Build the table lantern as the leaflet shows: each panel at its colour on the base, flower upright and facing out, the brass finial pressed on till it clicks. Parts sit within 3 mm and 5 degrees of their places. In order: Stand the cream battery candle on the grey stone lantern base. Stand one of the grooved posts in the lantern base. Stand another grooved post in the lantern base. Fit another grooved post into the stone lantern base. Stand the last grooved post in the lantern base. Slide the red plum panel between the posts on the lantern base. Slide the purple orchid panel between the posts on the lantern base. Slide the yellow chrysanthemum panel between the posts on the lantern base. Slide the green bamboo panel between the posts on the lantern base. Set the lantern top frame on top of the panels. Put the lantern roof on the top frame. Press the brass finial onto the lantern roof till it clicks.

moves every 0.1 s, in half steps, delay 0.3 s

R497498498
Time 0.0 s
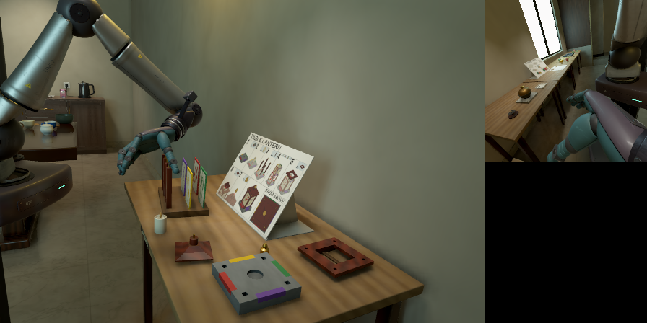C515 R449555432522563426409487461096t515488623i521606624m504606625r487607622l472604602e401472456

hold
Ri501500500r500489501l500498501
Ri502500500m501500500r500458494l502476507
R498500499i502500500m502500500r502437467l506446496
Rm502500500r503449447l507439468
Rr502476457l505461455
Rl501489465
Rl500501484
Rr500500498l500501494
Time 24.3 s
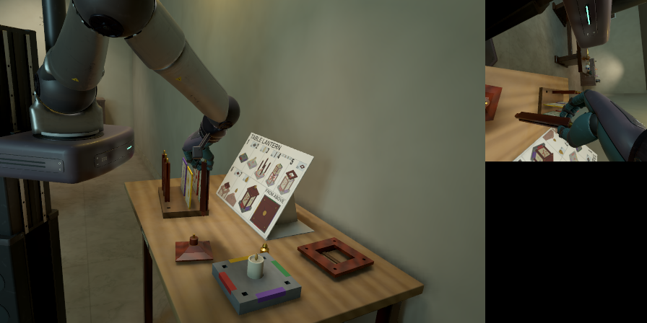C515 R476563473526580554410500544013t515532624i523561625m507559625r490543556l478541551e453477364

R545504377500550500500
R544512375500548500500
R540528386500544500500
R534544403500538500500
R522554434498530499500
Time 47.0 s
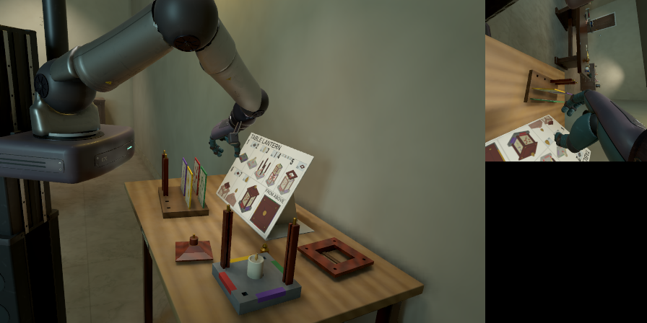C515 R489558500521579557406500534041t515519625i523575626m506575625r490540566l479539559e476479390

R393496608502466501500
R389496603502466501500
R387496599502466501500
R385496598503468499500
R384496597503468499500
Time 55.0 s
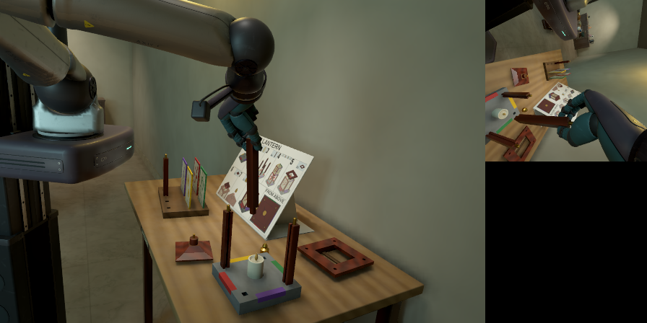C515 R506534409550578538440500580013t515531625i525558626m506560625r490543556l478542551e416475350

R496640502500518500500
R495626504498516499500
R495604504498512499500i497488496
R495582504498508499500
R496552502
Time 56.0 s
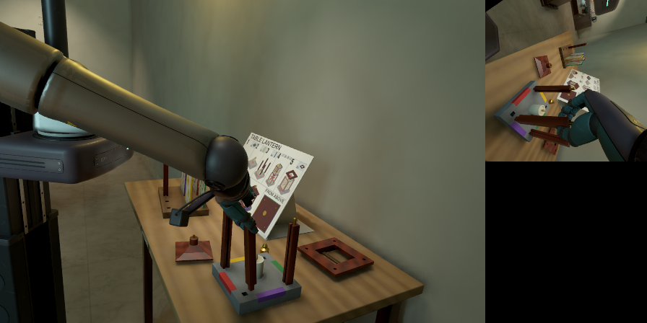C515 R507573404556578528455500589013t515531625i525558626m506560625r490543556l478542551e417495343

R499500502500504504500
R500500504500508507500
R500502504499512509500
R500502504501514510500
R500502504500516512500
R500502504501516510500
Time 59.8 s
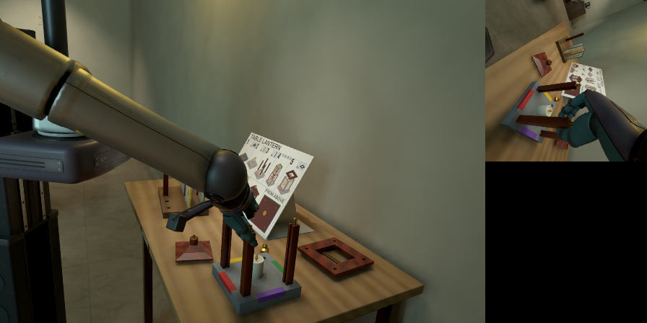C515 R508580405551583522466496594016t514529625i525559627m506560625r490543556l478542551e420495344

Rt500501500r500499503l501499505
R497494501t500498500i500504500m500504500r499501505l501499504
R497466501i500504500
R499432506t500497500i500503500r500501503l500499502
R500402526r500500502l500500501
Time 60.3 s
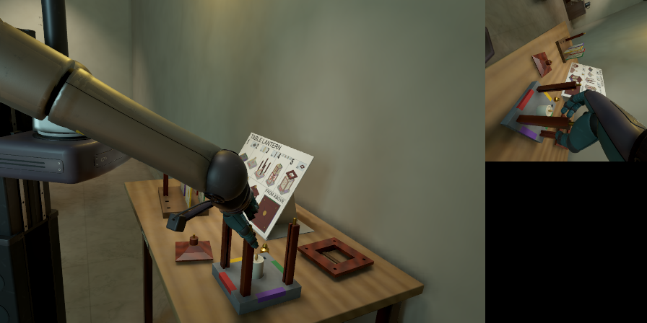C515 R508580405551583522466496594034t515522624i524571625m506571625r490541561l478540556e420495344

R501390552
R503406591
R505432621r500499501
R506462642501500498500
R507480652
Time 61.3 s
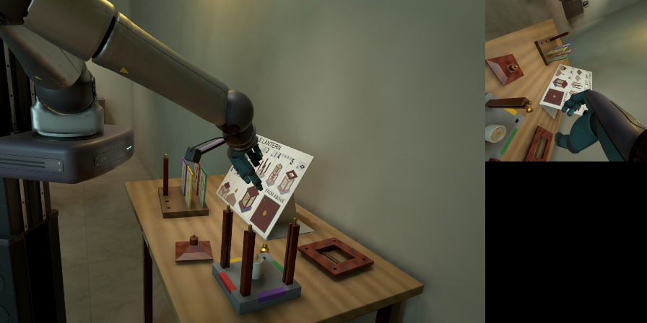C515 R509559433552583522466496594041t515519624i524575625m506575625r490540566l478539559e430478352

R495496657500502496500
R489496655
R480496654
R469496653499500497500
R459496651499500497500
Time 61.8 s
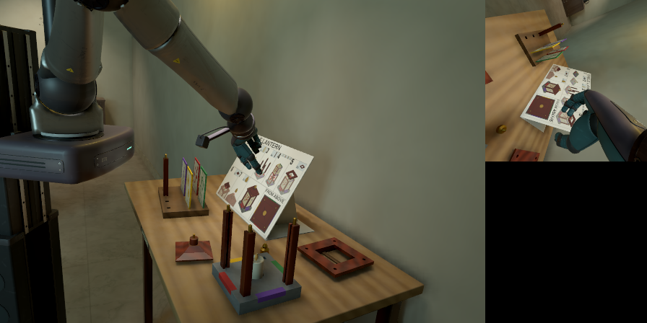C515 R510559467553582521467497594041t515519624i524575625m506575625r490540566l478539559e451470367

R446496645500500496500
R434496641
R420496634500500496500
R408496626e506450654
R394494615
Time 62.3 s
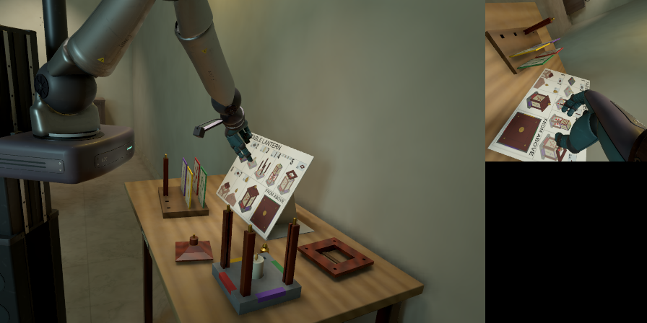C515 R504559497554581521467498594041t515519624i524575625m506575625r490540566l478539559e466460393

R384494605499500497500
R373496591
R368496581
R362496572501500498500e448468623
R357496567e445474616
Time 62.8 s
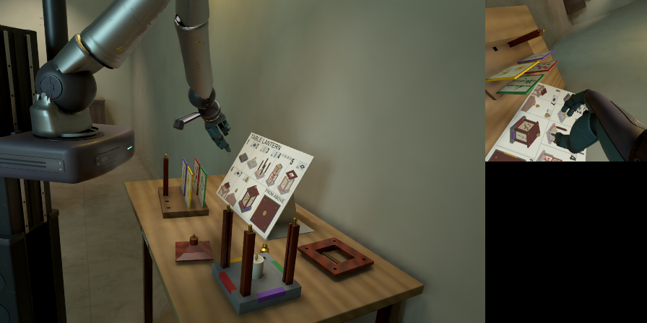C515 R485558520555581520467499595041t515519624i524575625m506575625r490540566l478539559e466450423

R355496563499502497500e441482611
R355498563e439490610
R356504562499500497500
R359514561499500497500
R373532553
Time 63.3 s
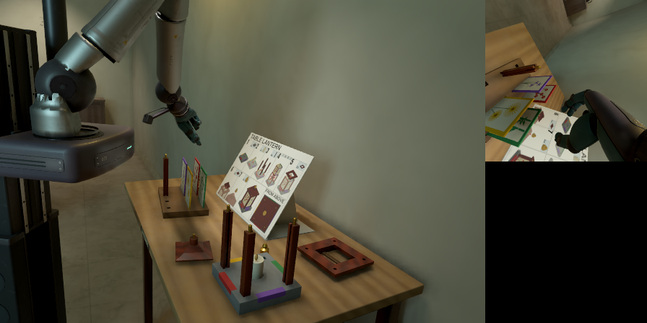C515 R458558535556580520468499595041t515519624i524575625m506575625r490540566l478539559e456443447

R391550543
R424560531
R455562517
R480546506501500498500
hold
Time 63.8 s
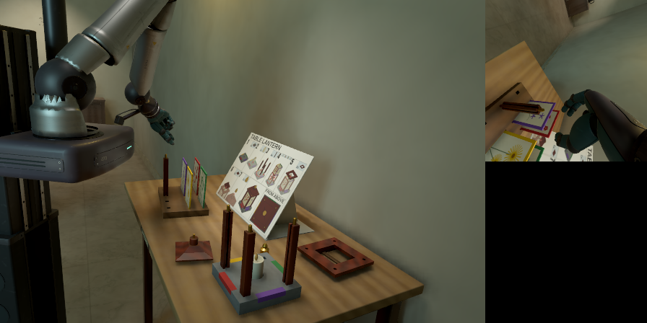C515 R433563546558579519468500595041t515519624i524575625m506575625r490540566l478539559e447446469

hold
hold
hold
hold
hold
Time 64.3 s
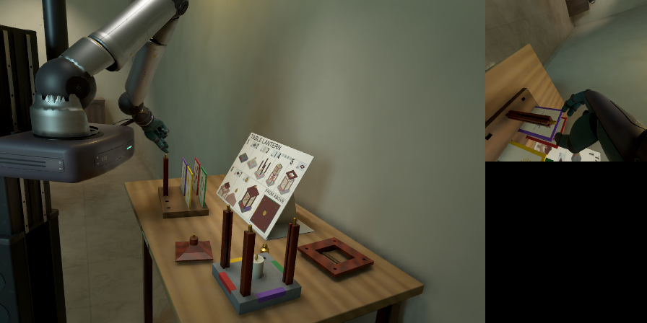C515 R429570547558579519468500595041t515519624i524575625m506575625r490540566l478539559e448454479

hold
R500498496
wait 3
R499500497
hold
hold
R501518498t500505500i500495500m500495500e516524512
R501538498
R503556499i500495500m500495500
R501560498t500504500i500495500m500495500
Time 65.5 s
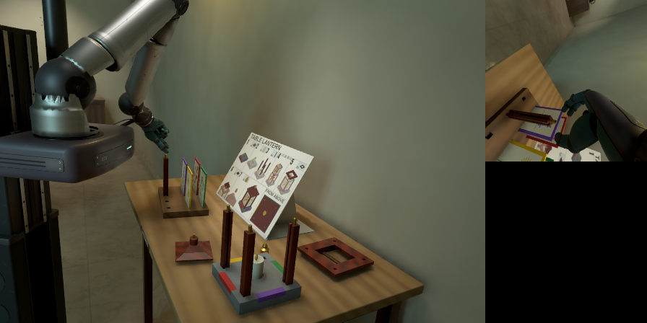C515 R429570547558579519468500595041t515519624i524575625m506575625r490540566l478539559e448454479

R500550500t500504500i500495500m500495500
R498536499t500504500i500495500m500495500
R498520499t500504500i500495500m500495500
R498510496t500504500i500495500m500495500
R499504497t500504500i500495500m500495500
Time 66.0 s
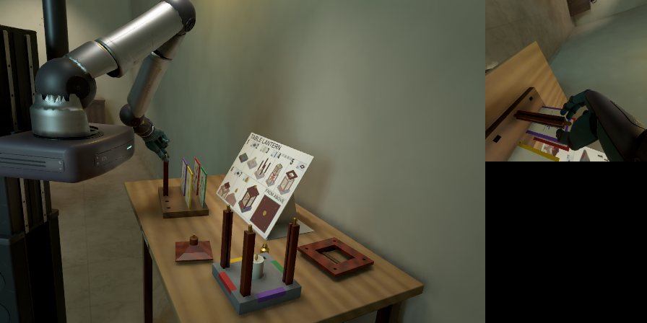C515 R430580547558579519468500595025t515526624i524566625m506566625r490540566l478539559e452463484

R499502497t500504500i500495500m501495500
Rt500499500i500495500m501500500
Rt501505499i499498499m500498499
Rt501512496i499497498m499496497r500500497l501500498
Rt502517495i499495498m499494497
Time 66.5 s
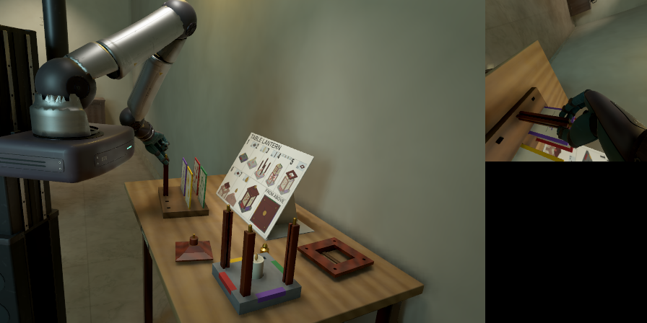C515 R430582547558579519468500595015t515530625i524560626m506560626r490540566l478539559e452466486

R498500499t502515496i499494498r500500497l501500497
Rt501513496i499493497m500493497r500500497
Rl501500498
Ri499493498r500500497l500500498
R499488497
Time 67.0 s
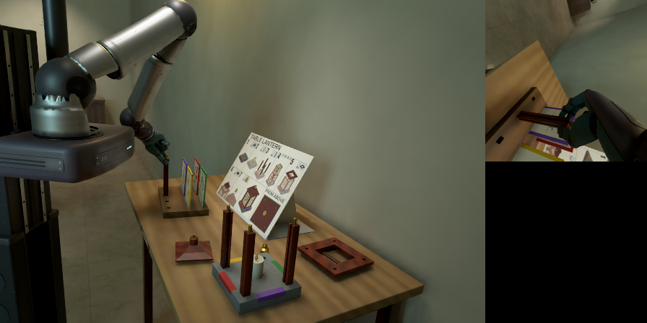C515 R430582547558579519468500595013t515532624i524560625m506560625r490540563l479539557e453466486

R499466497r500501497l500500498
R499436497
R498406499500498500500r500501498l500501498e473416441
R498380499e458396420
R498360499e442384403
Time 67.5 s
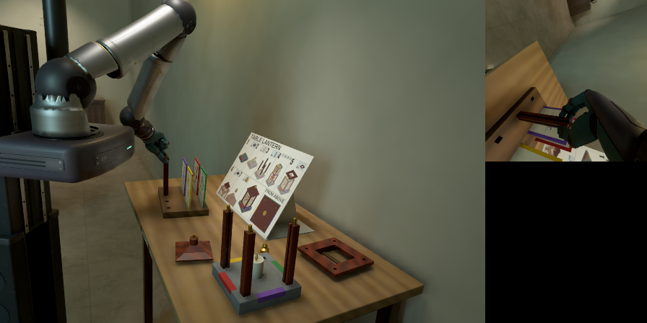C515 R430580547558579519468500595013t515532624i524560625m506560625r490540559l479539554e452465485

R506354487500498500500r500501499l500501499
R514358469
R533380443500496500500
R551410414r499501499l500501499
R565444394500496500500
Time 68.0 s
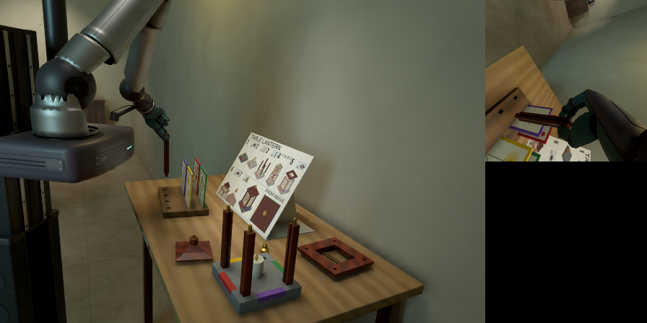C515 R430556547558579520467500594013t515531624i524559625m506560625r490541557l478541552e444445470

R572470387
R569488388
R565498394
R561500401500498500500
R559500407
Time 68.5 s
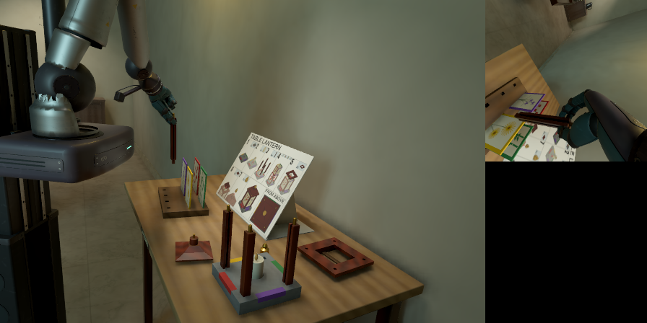C515 R441541530557579522465500594013t515531624i524559625m506560625r490542556l478542551e431429442

R562500407500498500500
R563500405
R569498399500498500500
R579496391500498500500
R589498383500496500500
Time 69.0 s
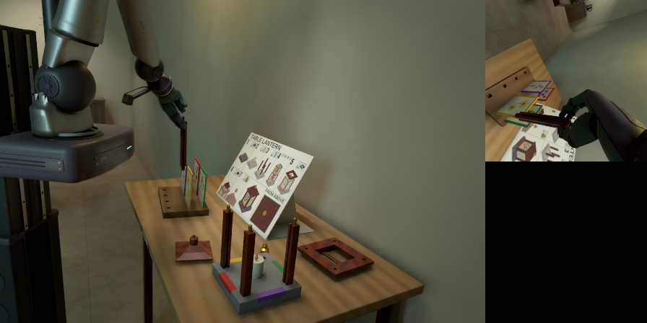C515 R453542512557579523463500593013t515531624i524559625m506560625r489542556l478542551e432428424

R594498377
R599498378
R599498378499498497500
R601498382e473606357
R605500384498496499500e471604379
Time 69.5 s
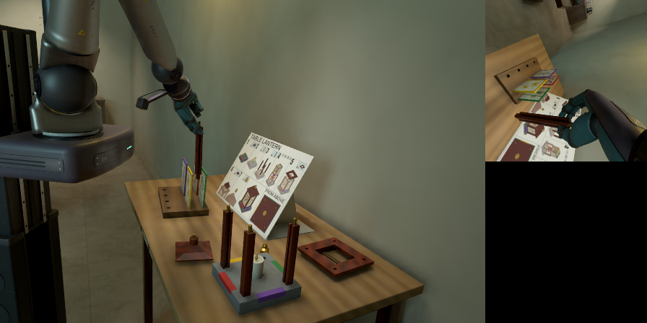C515 R469542491556579524461499592013t515532624i524559625m506560625r489542556l478542551e438439393

R607500387e475598403
R609500391500496500500e484592422
R609502391
R611504392500498500500
R609514396499498502500
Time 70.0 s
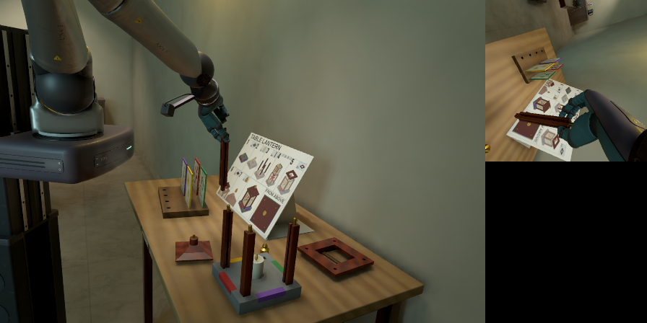C515 R490541468556579525459500591013t515532624i524559625m506560625r489542556l478542551e435460365

R607530399497498501500
R594554412498496499500
R568590436
R540616461
R516628482500498500500
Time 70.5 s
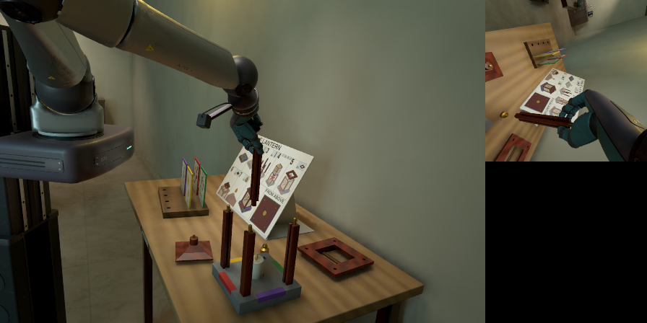C515 R510543450555579526457499590013t515532624i524559625m506560625r489542556l478542551e435476354

R504620493
R498602499
R497576501t502513496i498492497m499494498r500501500
R497546501
hold
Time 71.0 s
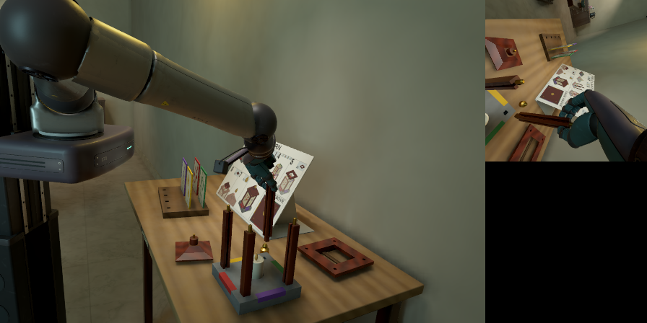C515 R520564441555579528456499590013t515532624i524559625m506560625r489542556l478542551e442493351

hold
hold
hold
hold
hold
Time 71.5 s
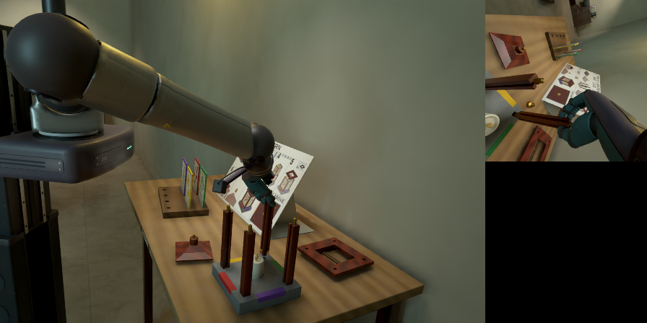C515 R520574441555579527456500590013t515531624i523559625m506559625r490543556l478542551e444499351

R498498503
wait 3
R496502502498498499500
R493506503
R493508503
R494508501
R497506501501500498500
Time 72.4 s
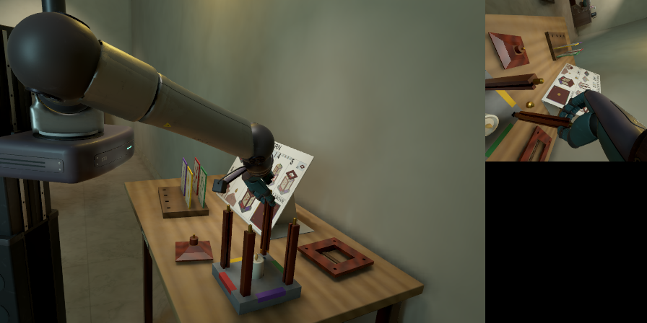C515 R520574442555579527455500589013t515531624i523559625m506559625r490543556l478542551e444498351

hold
hold
hold
hold
hold
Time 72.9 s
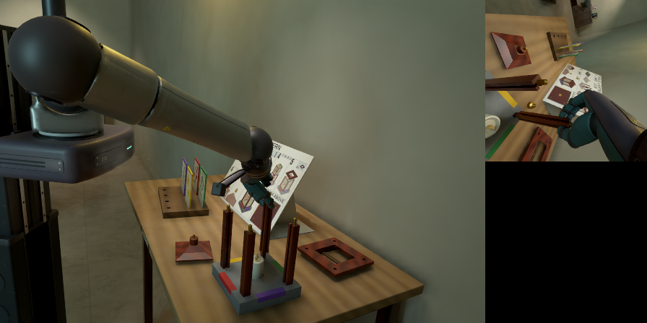C515 R519575442555579528455500589013t515531624i523559625m506559625r490543556l478542551e444499351

R500500500500498500500
R500502500
R500506500
R500508500
R497512501
R497512501
R497512501
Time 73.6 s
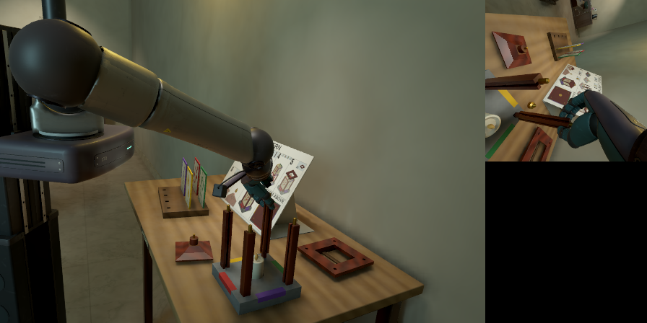C515 R519576442555578528454500589013t515531624i523559625m506559625r490543556l478542551e444500351

R497512501
R497512501t501513496
R497512501
R498512499
R498510499
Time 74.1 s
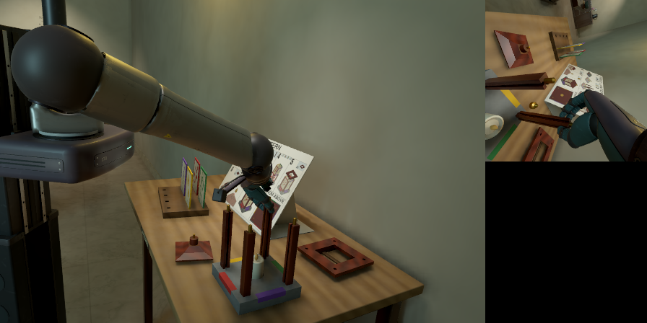C515 R519578442555578528454500589013t515531624i523559625m506559625r490543556l478542551e445502351

hold
hold
hold
R499500502t501507498i500497499m500497499
R499498502t501500500i500501500m500499500
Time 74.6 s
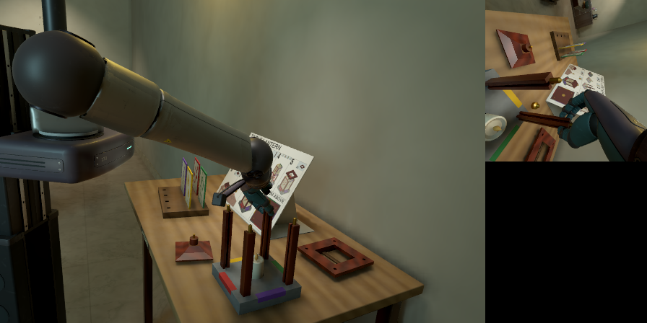C515 R519580442555578528454500589013t514531624i523559625m506559625r490543556l478542551e445503351

Rt500498500i500502500m500502500
Rt500496500i500504500m500505500
Rt500492500i500510500m500511500r500499502l500499501
Rt501493500r500500504l501497503
Rt501497500r500499504l500499504
Rr501497504l501499503
Rr500497504l501499506
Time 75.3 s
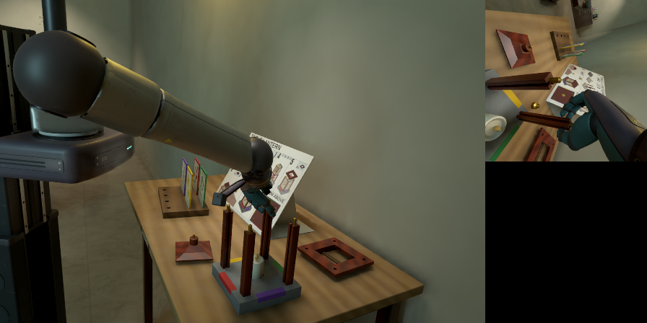C515 R519580442555579528454500589027t514524624i523566625m506567625r490543557l478541551e445503351

R497496501t500506500i500496500m501495500r500499506
R497470501t500505500
R498440503i500496500m500495500
R493408519499508502500t501500500i501500500m500499500
R485394543497518505500t500504499i500498500m500497499r500500499
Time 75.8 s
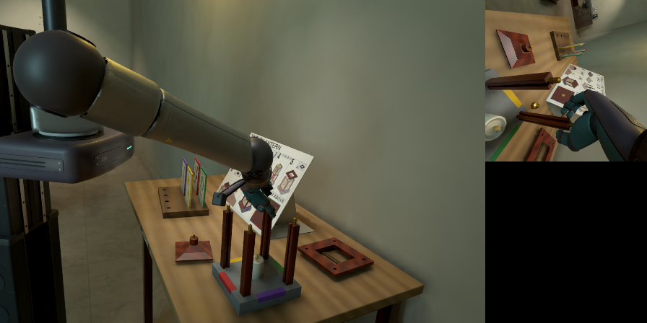C515 R519580442555578528454500589028t515526624i523568625m506568625r490540565l479539559e445503351

R475406579496528510500t501500500i500500501m500499500r500499500
R465430610494536513500t500505499i499497499m500497499r500500499l500501499
R458462634495540516500t500500501i500498500m500500501r500500501l500501500
R454482643497544517500t500502499i500497499m500498499r500501500
R454494643498546518500t499499501i500500501m500501501l500500501
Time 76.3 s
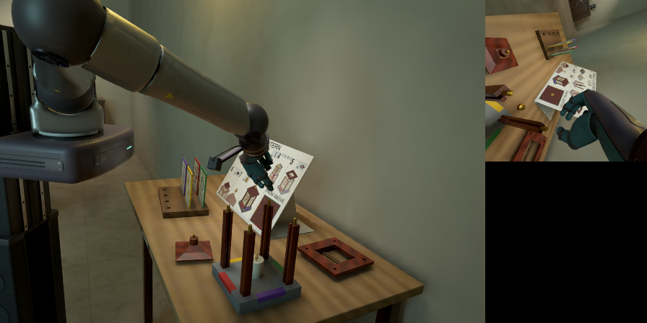C515 R517564448555581522463500593021t516529624i524566626m506564625r490540566l479539559e444488354

R454496639499548516500
R455498630499548516500
R457498624501548514500r500499500
R458498617502546515500
R457496615504546517500e473442700
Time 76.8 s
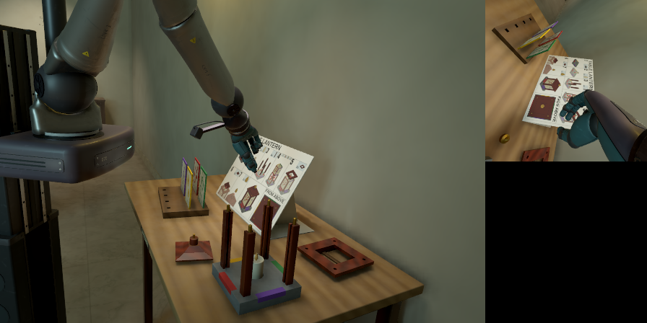C515 R509561475548588504492500600019t515530624i523564626m506564626r490541566l478539560e457457385

R456496614505546515500e460460682
R453496614505546515500e449472673
R450498615507548516500
R446500615507548516500
R442500612509548515500
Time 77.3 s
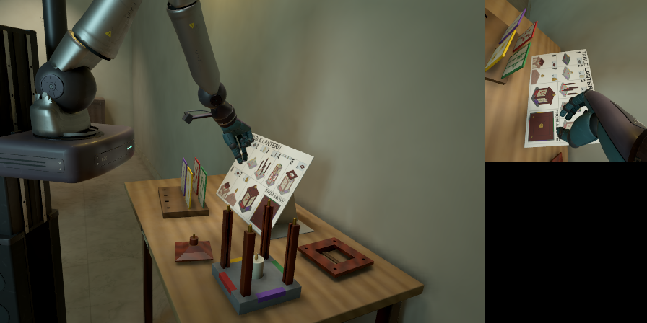C515 R500562497537593491524500597019t515530625i523564626m506564626r490540566l478539560e456440427

R441500611509548515500
R438500612512548515500e403510631
R435500613512548515500e416518610
R431500612513546513500e440522585
R426502609513548513500
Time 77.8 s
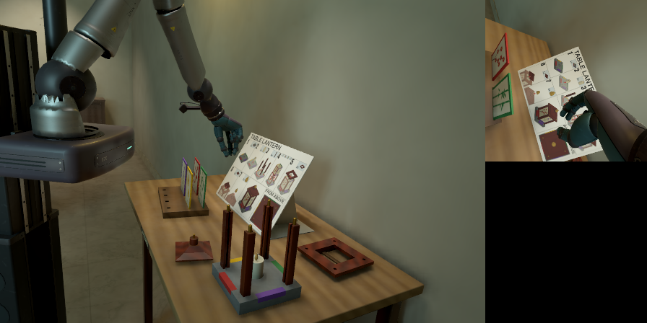C515 R490563519522596486554500584019t515530625i523564626m506564626r490540566l478539560e441438458

R421504609516548512500
R416508610516548512500
R414514613516546512500
R414520613515546509500
R420536603514542508500e473562578
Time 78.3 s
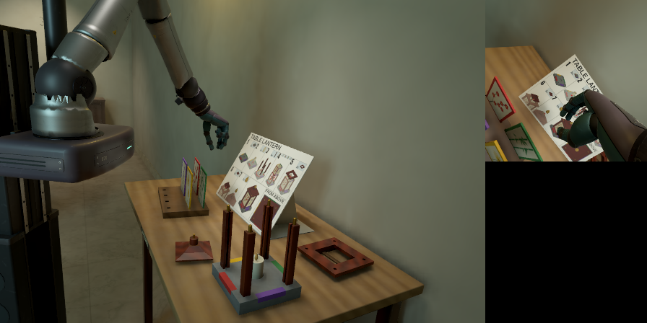C515 R476563541510599490578498563019t515530625i523564626m506564626r490540566l478539560e430442475

R432552587513536506500
R451562561511528505500
R471564536508520502500
R485548517506512501500
hold
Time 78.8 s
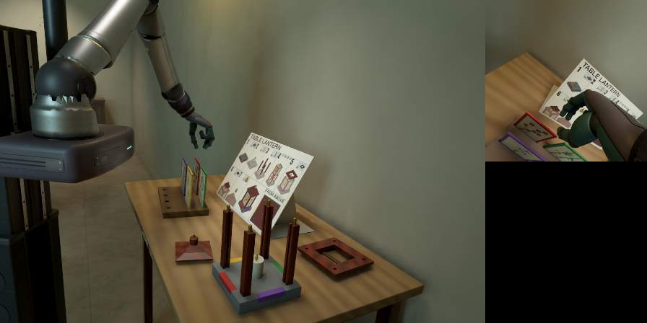C515 R460570562502600497592499538019t515530625i523564626m506564626r490540566l478539560e426452489

R497512501
hold
hold
hold
R499498497
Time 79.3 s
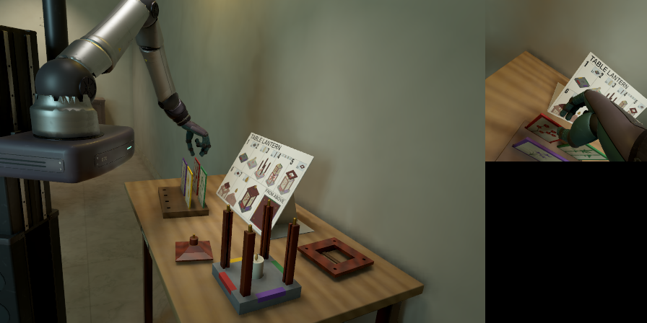C515 R458577566501600501595499531019t515530625i523564626m506564626r490540566l478539560e423459496

hold
R500498496
R501498494
hold
hold
R499498497
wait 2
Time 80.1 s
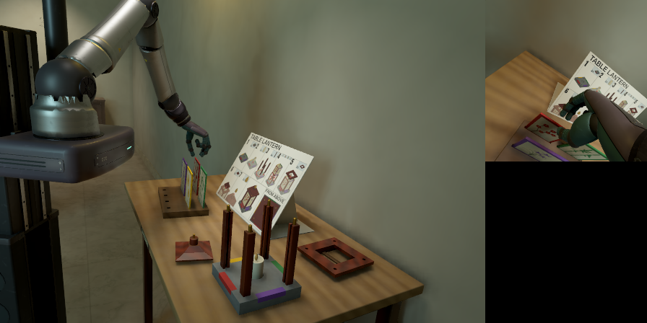C515 R458577565501600501595499532019t515530625i523564626m506564626r490540566l478539560e424459496

R499514497
R501530498
R501542498
R501542498
R499532497
R499520497
R498510499
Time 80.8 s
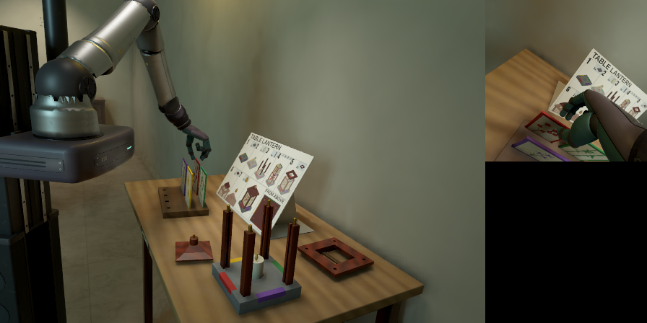C515 R458582565501600500595499532019t515530625i523564626m506564626r490540566l478539560e424461497

hold
hold
hold
hold
R499502497t500506500i500493500m500494500
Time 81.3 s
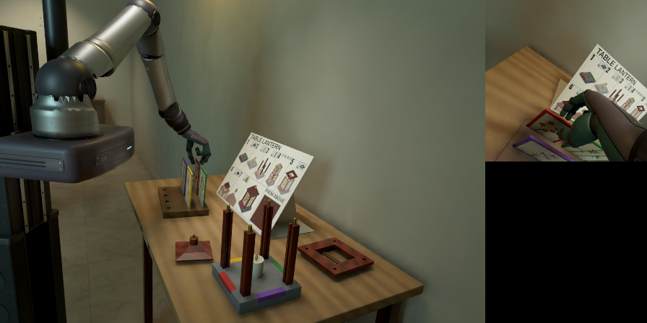C515 R458586565501600501595499532019t515530625i523564626m506564626r490540566l478539560e424464499

R499504497
R499506497t500506499i500493499m500494499
Rt500506499i500493499m500493499
Rt500505500i500494500
Ri500495500m500495500
Rt500501499i500498499m500500499
Rt501506497i499497498m500498498r500500499l501500499
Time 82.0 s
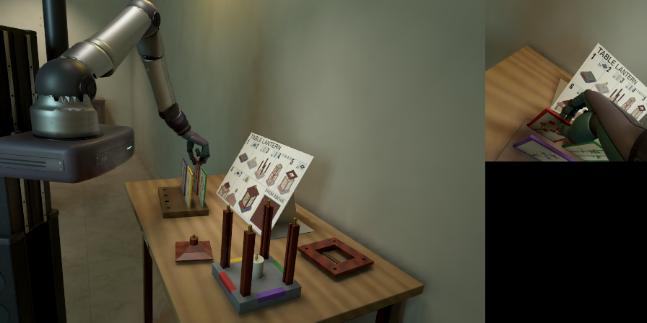C515 R458586565501600501595499531005t515537624i523556625m506557625r490540566l478539560e424465500

Rt502511495i499495497m499496497r500500497l501500497
Rt502513496i498494498
Rt501511496r500500497l501500497
Ri498494498r500500497l501500498
R499496497l500500498
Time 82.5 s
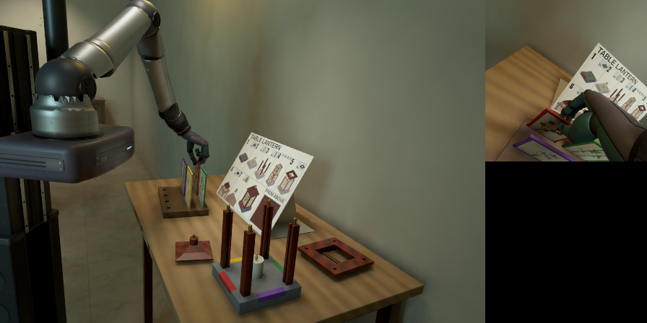C515 R458587565501600501595499532000t515538624i524553625m506554624r490540565l479539559e424465500

R499478497r500500497l500500498e496490495
R499454497e496474483
R498422499r500501497l500501498
R499398497500502500500
R499374497
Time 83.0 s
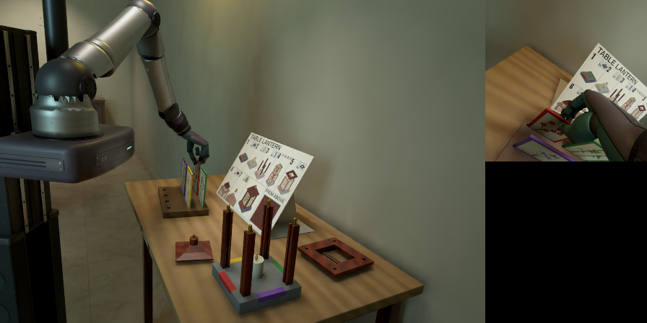C515 R458586565501600501595499532000t515539623i523553626m506554624r490540561l479539555e424465500

R501362494r500501498l500501498e505430435
R508358479e502426424
R518364459500498500500e500424416
R533386427r499502499l500501499
R548412400500496500500
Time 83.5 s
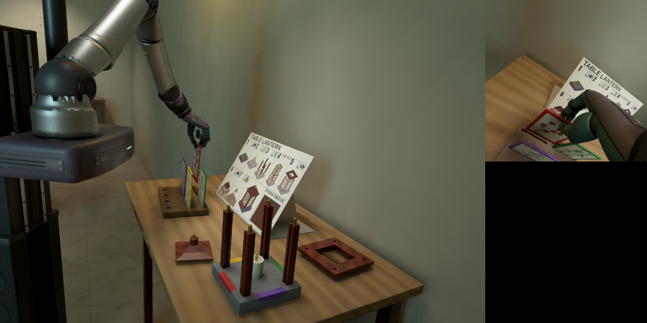C515 R458567565501600501595499531000t514539623i523553625m506554624r490541558l479541552e424453491

R558440379
R564458370498496499500
R564468366499496497500
R563472363499496497500e485456411
R560474361501496498500
